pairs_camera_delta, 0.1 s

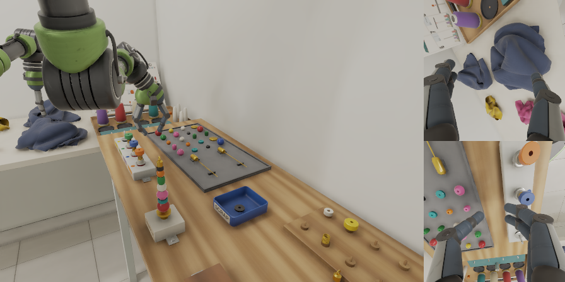R -199 -40 862, -3 92 39, -90 15 -41, 35, tips 0 -27 145, 12 25 146, -12 25 147. L -648 -171 1049, -5 53 84, -10 84 -54, 126, tips 0 75 145, 12 -74 147, -12 -74 147. Base. Camera 419, 1 -92 -40

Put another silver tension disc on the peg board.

R: position x=-58 y=-20 z=+34 rotation rx=+0.3 ry=-3.4 rz=-1.1 grip=+1 thumb thumb_x=+0 thumb_y=+0 thumb_z=+0 index index_x=+0 index_y=+0 index_z=+0 middle middle_x=+0 middle_y=+0 middle_z=+0 | L: position x=+0 y=+0 z=+0 rotation rx=+0.0 ry=+0.0 rz=+0.0 | base forward=+0 left=+0 turn_left=+0.0
